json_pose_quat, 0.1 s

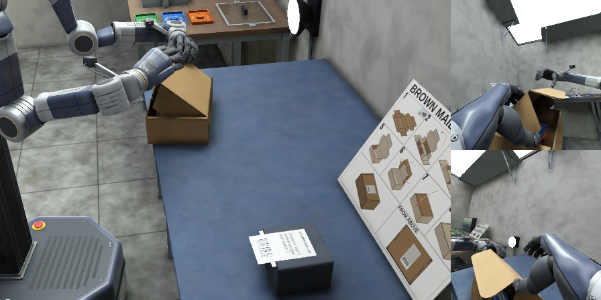R 458 -121 1041, 11 80 -58, 62 40 67, 60, tips 15 9 125, 21 85 125, 4 84 125, -12 85 122, -27 86 109. L 471 105 952, -17 -88 -45, -50 47 -73, 77, tips 15 -1 125, 21 -94 125, 4 -93 125, -12 -93 122, -27 -94 107. Base. Camera 618 -1388 1638, 0 83 -55, 100 0 0
{"right": {"position": [0.458, -0.121, 1.041], "rotation": [0.106, -0.318, -0.831, -0.443], "gripper": 0.060, "thumb": [0.015, 0.009, 0.125], "index": [0.021, 0.085, 0.125], "middle": [0.004, 0.084, 0.125], "ring": [-0.012, 0.085, 0.122], "little": [-0.027, 0.086, 0.109]}, "left": {"position": [0.471, 0.105, 0.952], "rotation": [0.206, 0.183, -0.831, 0.482], "gripper": 0.077, "thumb": [0.015, -0.001, 0.125], "index": [0.021, -0.094, 0.125], "middle": [0.004, -0.093, 0.125], "ring": [-0.012, -0.093, 0.122], "little": [-0.027, -0.094, 0.107]}, "base": [0.000, 0.000, 0.000]}

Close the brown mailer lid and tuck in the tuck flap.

{"right": {"position": [0.452, -0.098, 1.039], "rotation": [0.065, -0.385, -0.822, -0.416], "gripper": 0.061, "middle": [0.004, 0.084, 0.126]}, "left": {"position": [0.471, 0.105, 0.951], "rotation": [0.206, 0.184, -0.832, 0.481], "gripper": 0.075, "thumb": [0.015, -0.001, 0.124], "index": [0.020, -0.089, 0.125], "middle": [0.003, -0.093, 0.125]}}
